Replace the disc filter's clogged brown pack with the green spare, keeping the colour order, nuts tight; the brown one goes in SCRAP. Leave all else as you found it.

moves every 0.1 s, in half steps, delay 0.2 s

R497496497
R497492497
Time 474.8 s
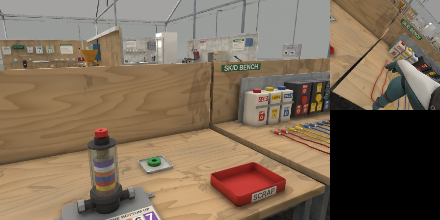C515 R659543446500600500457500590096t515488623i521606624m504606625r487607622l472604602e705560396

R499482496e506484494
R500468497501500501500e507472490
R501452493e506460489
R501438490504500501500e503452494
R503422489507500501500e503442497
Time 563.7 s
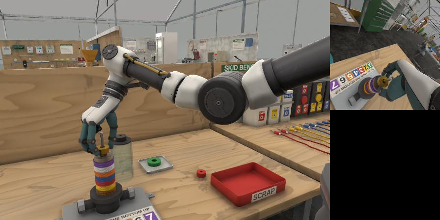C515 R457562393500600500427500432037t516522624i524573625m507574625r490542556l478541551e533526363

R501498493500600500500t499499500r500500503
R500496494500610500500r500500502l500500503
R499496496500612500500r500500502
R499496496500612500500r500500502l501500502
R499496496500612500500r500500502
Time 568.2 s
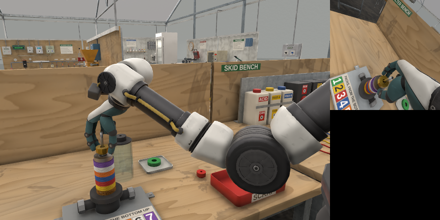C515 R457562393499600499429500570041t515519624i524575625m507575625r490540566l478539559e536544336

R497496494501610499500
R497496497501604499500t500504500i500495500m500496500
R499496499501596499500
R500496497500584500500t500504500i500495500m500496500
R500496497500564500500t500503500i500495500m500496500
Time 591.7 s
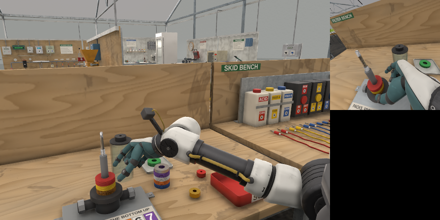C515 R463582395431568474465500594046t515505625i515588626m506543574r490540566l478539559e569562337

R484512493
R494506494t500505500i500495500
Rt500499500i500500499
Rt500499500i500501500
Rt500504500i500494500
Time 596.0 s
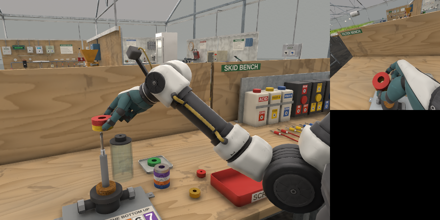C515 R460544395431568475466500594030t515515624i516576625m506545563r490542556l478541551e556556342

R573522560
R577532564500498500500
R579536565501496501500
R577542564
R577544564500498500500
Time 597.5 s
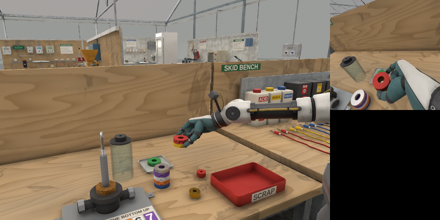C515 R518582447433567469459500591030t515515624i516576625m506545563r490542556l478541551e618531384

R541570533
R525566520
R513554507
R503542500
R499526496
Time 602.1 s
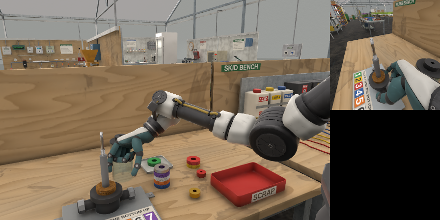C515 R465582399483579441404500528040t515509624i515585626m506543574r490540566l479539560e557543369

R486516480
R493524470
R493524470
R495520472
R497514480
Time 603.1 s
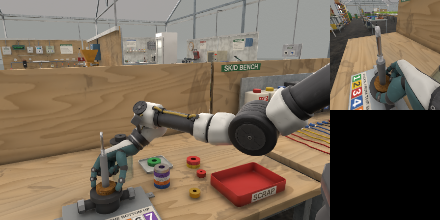C515 R457590394484580442403499526040t515509624i515585626m506543574r490540566l479539560e547540365

Rt500512500i500489500
R500496497t500502500i500498500
Rt501507499i501492499m500500497r500500498l500500498
Rt501513498i502487498r500500497l501500497
Rt500514498i501487498m500500497r500500497
Rt500517497i501485497m500500497r500500497l501501497
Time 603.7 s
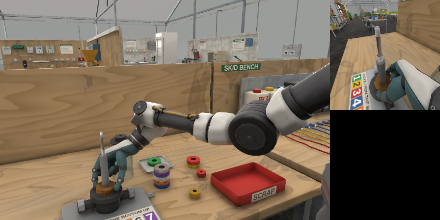C515 R456590394484580442403500526031t515514625i515578626m506543572r490540564l479539558e547539365

Rm500500497r500500497
Rt501516498m500500497r500500497l500500498
Rm500500497r500500497l500500498
R500490497
R501478496m500500497r500501497l500501498
R501456496
R501432499
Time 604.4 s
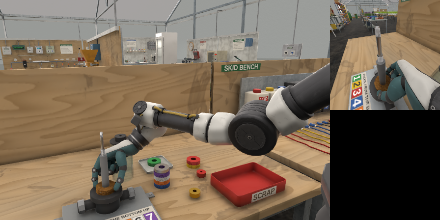C515 R456590394484580442403500526031t515515624i515577625m506543567r490540559l479540554e547540365

R501416499m500501498r500501499l500501498
R500408497
R500404497
R501402499m500501499r499501499
R501400499
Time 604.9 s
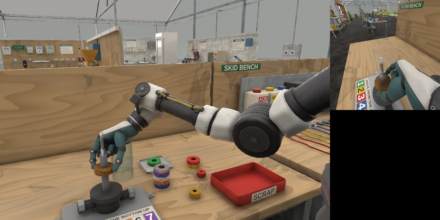C515 R456571394484580442403499526031t515515624i515577625m506544563r490542557l478542551e550540366

R501404496
R503410497
R509424497
R525442500500496500500
R549460505500494500500
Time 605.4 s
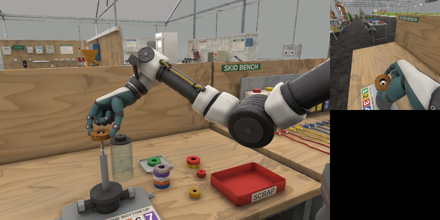C515 R457547394484580442403499526032t515515624i515578625m506545562r490542556l478542551e548536370

R579478509499492499500
R599496512500488500500
R610510515500484500500
R612518513500480500500
R607524512499476499500
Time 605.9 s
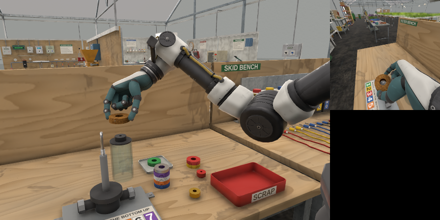C515 R475541397488580442402500519032t515515624i515578625m506545562r490542556l478542551e567537381

R606530510499472499500
R606534513499470501500
R606536513499468501500
R603538513500466500500
R602540512500466500500
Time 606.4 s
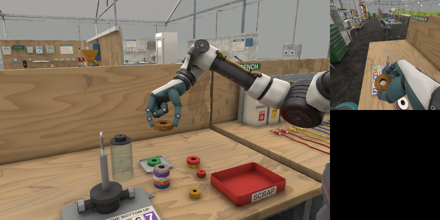C515 R504549401502580440400500496032t515515624i515578625m506545562r490542556l478542551e594529391

R602544512500466500500
R599546512500468500500
R598548510500470497500
R598552510500470497500
R595552510500474500500
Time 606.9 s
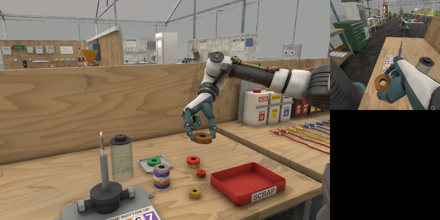C515 R528560404518580443405499469032t515515624i515578625m506545562r490542556l478542551e605523393

R595556510500478500500
R593560509501480499500
R588566509501484499500
R578570508500488500500
R565574506500492500500
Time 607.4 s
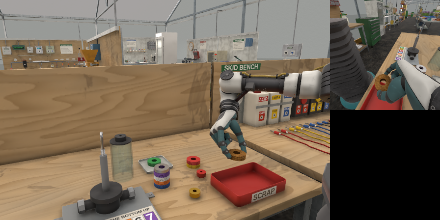C515 R556577408531580449415500447032t515515624i515578625m506545562r490542556l478542551e614521392

R545570503501494499500
R520564500
R503554497t502517497i501486498r500501500
R499550499
R499540499
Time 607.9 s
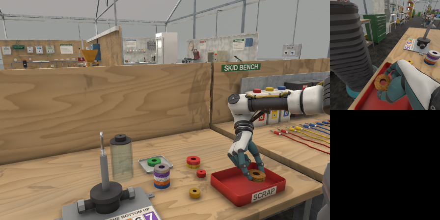C515 R569596410534580450418500443032t515515624i515578625m506545562r490542556l478542551e609531387

R499526496
R500512497t501508499i501492499
R500502497t500499500i500499500
Rt500498500i500502500
Rt500496500i500504500
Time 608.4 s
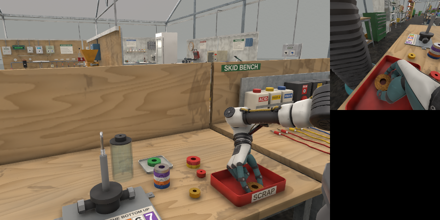C515 R569604410534580451418500443032t515515624i515579625m506545562r490543556l478542551e603535385

Rt500494500i500507500m500499503r500499502l500499501
Ri500505500m500499506r500500504l501498505
Rt500497500i500502500r500499504l500499504
Rm500500506r500497504l501498504
Rm500500506r500498504l501499504
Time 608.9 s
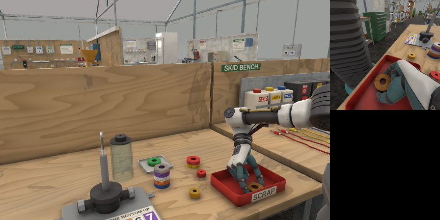C515 R569605410534580451418500443041t515508624i515586625m506544567r490543559l478540554e603535385

Rm500499505r500499505l501500504
hold
Rm500500501
Rr500500501l500500501
R500490497
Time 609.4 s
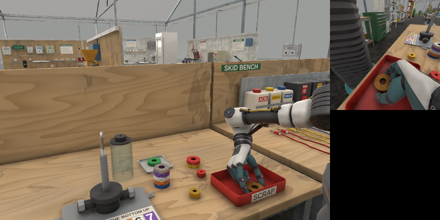C515 R569605410534580451418500443041t515508624i515585625m506543574r490540566l479539559e603535385

R500476497
R500460497
R499444499
R493438501500504500500
R484440507500508500500
R474450514499514501500
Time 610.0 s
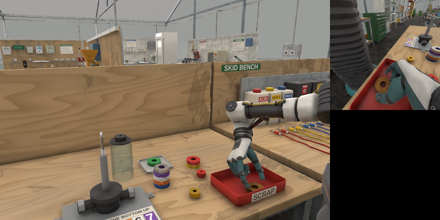C515 R569596411534580451418500443042t515508624i515585625m506544574r490540566l479539560e611529388

R466458520499522501500
R462468524500530500500
R460474525500536500500
R457476525500540500500
R457480525500540500500
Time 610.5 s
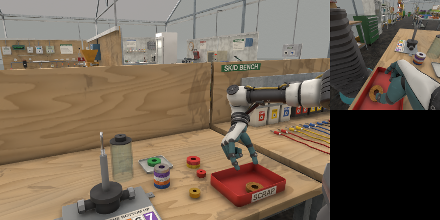C515 R560585416524580445409500460042t515508624i515585625m506544574r490540566l479539560e612523392

R457484525500538500500
R456486527500538500500
R456486527500538500500
R455490525501538501500
R455492525501540501500
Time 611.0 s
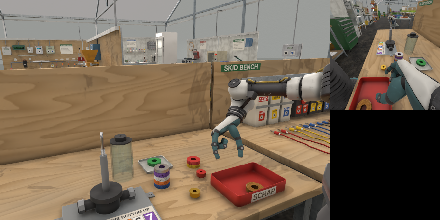C515 R548581423504580440400500494042t515508624i515585625m506544574r490540566l479539560e613520393

R455492525500540500500
R456492527500538500500
R455494525501538501500
R455496525503540500500
R455498525501540499500
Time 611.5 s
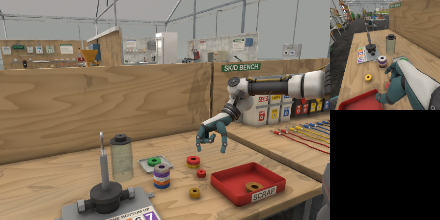C515 R536580430485579441403500526042t515508624i515585625m506544574r490540566l479539560e614519393

R453498524500540500500
R453500524500538500500
R453502524500538500500
R453504524501538501500
R453504524501540501500
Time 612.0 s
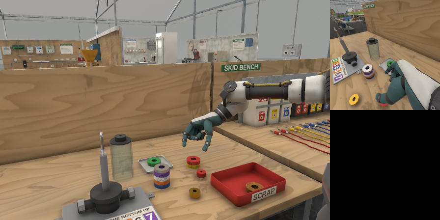C515 R524580437466580451418501558042t515508624i515585625m506544574r490540566l479539560e614523391

R453504524500540500500
R452506522500540500500
R453508521501540499500
R455510522501540499500
R455512522500540500500
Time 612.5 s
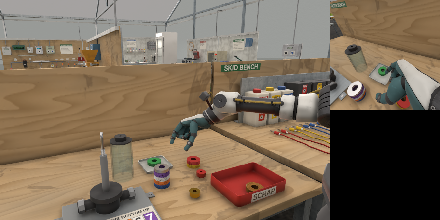C515 R511582445450579465443500582042t515508624i515585625m506544574r490540566l479539560e606536384

R455516522500540500500
R456518521501538499500
R456522521501538499500
R457526520501540499500
R462532515500538500500
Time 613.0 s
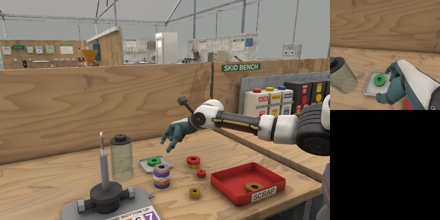C515 R498586452441580485475500597042t515508624i515585625m506544574r490540566l479539560e588547375

R467538513500532500500
R477538508501524499500
R489530503501514499500
R497518500500508500500
hold
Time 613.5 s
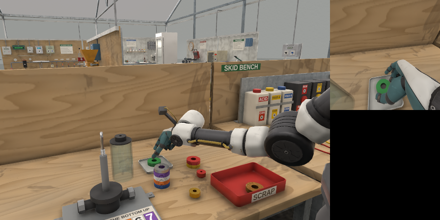C515 R488596457440580504506500600042t515508624i515585625m506544574r490540566l479539560e566547368

hold
hold
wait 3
R503496497
hold
hold
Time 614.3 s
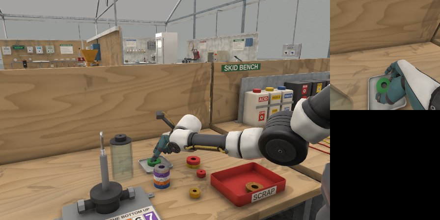C515 R488598458440580505508500600042t515508624i515585625m506544574r490540566l479539560e565547368

hold
R503500497501508499500
R503504497501514499500
R500506494501520501500
R500504494501524501500
R501508496500518500500
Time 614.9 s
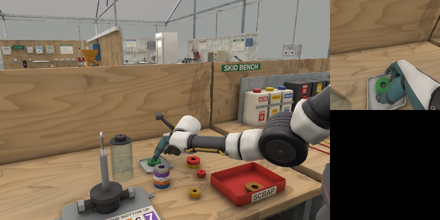C515 R489599458441580509515500599042t515508624i515585625m506544574r490540566l479539560e564548367

R501512496500508500500t500501500i500499500
R503518497
R501516499
R501508499
hold
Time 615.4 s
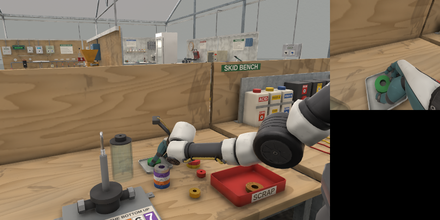C515 R489603458442580515525500597041t515508624i515585625m506544574r490540566l479539560e561547366

hold
Rt500506500i500494500
Rt500512500i500488500
Ri500488500
Rt499505500i500499500
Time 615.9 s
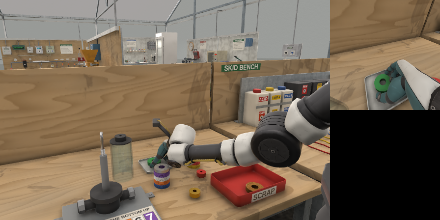C515 R489604458442580515525500597036t515512624i515581625m506544574r490540566l479539560e560547366

R500494497500502500500t500503499i501495499r500500499l500500499
Rt501508499i502489498m500500497r500500497l500500497
R500496497t501512498i502484497l501500497
Rt501513498i501486498m500500497r500500497
Rt501516498i501486498m500500497r500500497l501501498
Rm500500497l501500498
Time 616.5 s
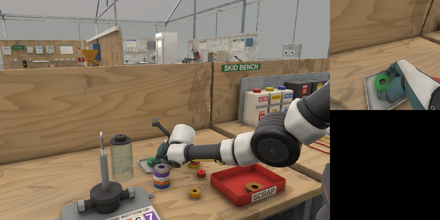C515 R489604458442580516526500597030t515515624i515576625m506544571r490540563l479539557e560547366

Rt501515498m500500497r500500497l500500498
R501492496i502485498m500500497l500500498
R501482496m500500497r500501497l500500498
R501466499
R500438497500498500500m500500497r500501498l500501498
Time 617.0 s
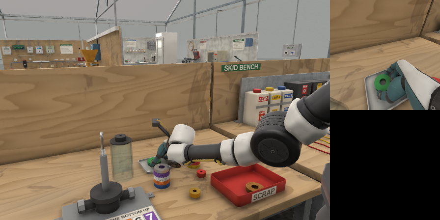C515 R489604458442580516526500597030t515515624i515576625m506544567r490540559l479540554e561547365

R499412493500496500500
R496396484500494500500
R492388477500492500500m500501499r500501499l500501499
R485388467500488500500
R479392456500484500500
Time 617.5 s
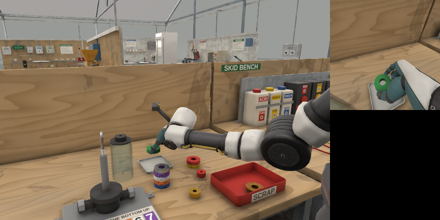C515 R488585456441580514523500597030t515515624i516576625m506544563r490541557l478541552e568549367

R473400445500480500500t502515498i501485497r499501499
R469408435500476500500
R464418426500474500500
R459428419500472500500
R455438412500470500500
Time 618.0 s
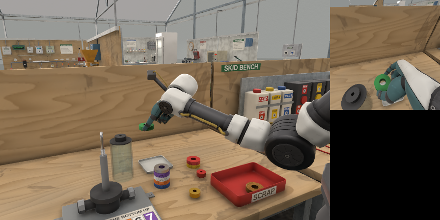C515 R482561444440580505509500600030t516515624i515576625m506545563r490542556l478542551e568549367

R454448408500472500500
R452458404499474501500
R451468399499474501500
R451478399500476500500
R452484401500480500500
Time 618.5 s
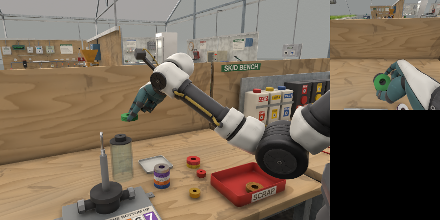C515 R470546418441580489482500598030t516515624i515576625m506545563r490543556l478542551e557551356

R459492414500486500500
R465500428500488500500
R478504452500492500500
R487504473500494500500
R494502486
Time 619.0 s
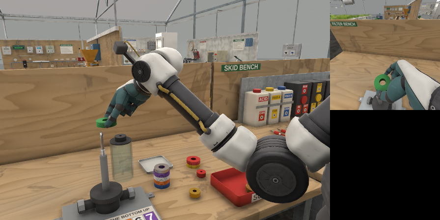C515 R459545396444580480467500594030t516515624i515576625m506545563r490543556l478542551e547551340

Rt500515498
hold
hold
R503508497
R503520497
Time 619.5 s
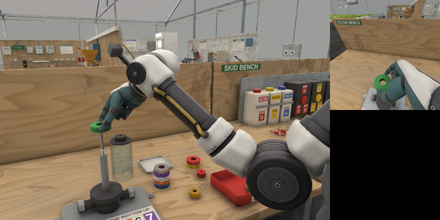C515 R457545393444580479465500594030t516515624i515576625m506545563r490543556l478542551e547551339

R503536497
R503548497
R503556497
R500556497
R500544497
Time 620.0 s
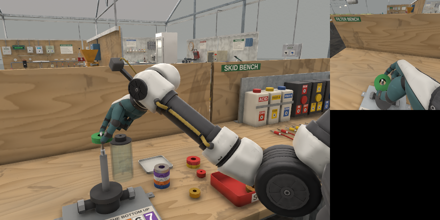C515 R458556393444580479465500594030t516515624i515576625m506545563r490543556l478542551e551555337

R500532497
R501524499
R503530497
R501544496
R501560496
